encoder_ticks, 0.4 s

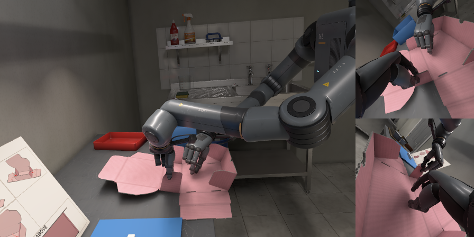R joints 27 44 -59 99 42 -18 -6, 559 -31 27, 31 24 -92, 43 83 36, 13, tips 17 27 123, 26 69 125, 6 44 75, -13 40 67. L joints 44 34 -40 74 83 -65 -53, 628 101 73, 1 -5 -100, -19 98 -6, 0, tips 18 -41 123, 24 -53 124, 6 -45 63, -14 -43 56. Torso joints 773. Base. Camera 475 931 469, 13 -96 -25, -99 -11 -7
2352,2546,1373,3175,2529,1846,1978,13,17,27,123,26,69,125,6,44,75,-13,40,67,2544,2433,1594,2889,2995,1310,1448,0,18,-41,123,24,-53,124,6,-45,63,-14,-43,56,773,0,0,2048

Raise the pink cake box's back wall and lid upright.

2354,2541,1357,3148,2545,1866,1965,36,18,4,125,25,69,125,6,44,75,-13,40,67,2483,2480,1600,3022,2977,1313,1516,0,26,-65,112,22,-29,111,6,-45,63,-13,-43,57,772,0,0,2048
